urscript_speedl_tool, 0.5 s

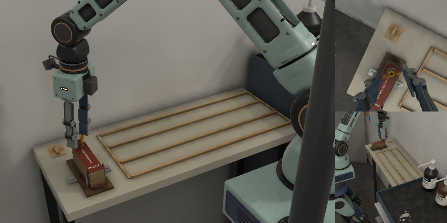R -228 638 960, -6 100 3, 33 0 94, 48. Base. Camera 738, 0 51 86, 100 1 0

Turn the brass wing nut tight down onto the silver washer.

speedl(in_tool([-0.003, 0.004, 0.006, 0.04, -0.08, -1.07]), a=5)
rq_move(166)
set_base([0.000, 0.000, 0.000])
